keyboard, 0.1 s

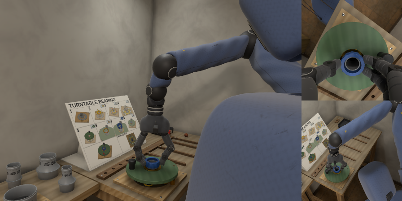R 23 334 726, 0 100 0, -100 0 4, 47, tips 0 -35 176, 15 34 178, -15 35 177. Base. Camera 417, 1 15 99, 100 -4 0

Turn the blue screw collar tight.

> z6 thumb 0 -4 0 index 0 4 0 middle 0 4 0
